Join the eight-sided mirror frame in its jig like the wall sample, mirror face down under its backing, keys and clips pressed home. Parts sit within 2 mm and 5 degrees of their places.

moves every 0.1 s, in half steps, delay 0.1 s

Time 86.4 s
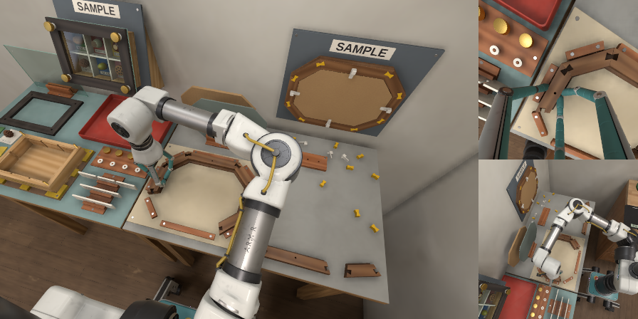C557 R439679345499600500596501473021t500472699i508508697m494509697e523604314

hold
R498498499500500500500
hold
hold
hold
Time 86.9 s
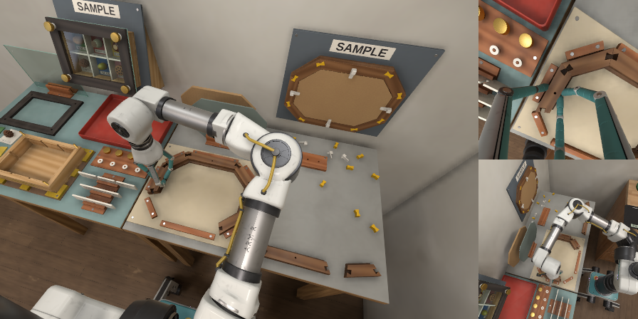C557 R439678345499600500596501473021t500472699i508508697m494508697e523603314

Rt500523493i499488497m500487497
Rt500507498i500496499m500496499
Rt500499500i501500500m499500500
Rt500498500i502500500m499500500
Rt500499500i503501500m498501500
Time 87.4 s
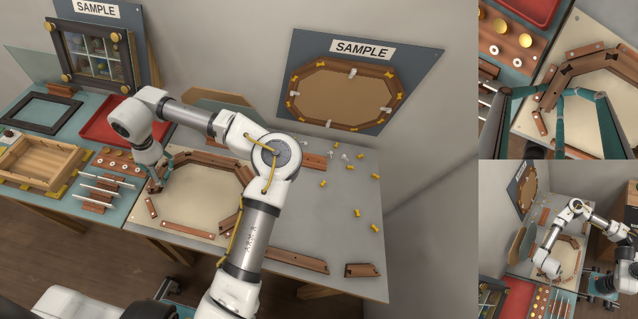C557 R439678345499600500596501473023t500470699i508509696m494509696e523604314

Rt500498500i503501500m497501500
Rt500494500i510504501m490504501
Rt500488500i518507502m479508502
Rt500492500i517507502m481507502
